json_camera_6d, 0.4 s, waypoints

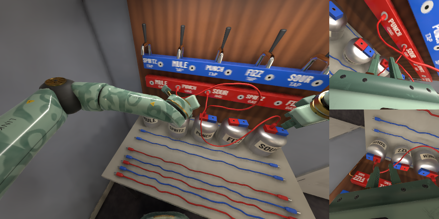R 438 51 377, 26 44 86, -94 31 13, 27. L 103 -20 496, 36 -12 93, 83 -42 -37, 27. Base. Camera 613, 0 -72 -69
{"right": {"position": [0.438, 0.051, 0.377], "rotation": [0.210, 0.840, -0.501, -0.942, 0.312, 0.127], "gripper": 0.027}, "left": {"position": [0.103, -0.020, 0.496], "rotation": [-0.434, -0.899, 0.053, 0.828, -0.421, -0.370], "gripper": 0.027}, "base": [0.000, 0.000, 0.000]}

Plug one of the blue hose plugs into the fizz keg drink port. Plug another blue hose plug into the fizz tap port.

{"right": {"position": [0.408, 0.055, 0.374], "rotation": [0.521, 0.577, -0.629, -0.791, 0.603, -0.104], "gripper": 0.027}, "left": {"position": [0.043, 0.014, 0.493], "rotation": [-0.502, -0.865, 0.005, 0.851, -0.496, -0.174], "gripper": 0.027}, "base": [0.000, 0.000, 0.000]}
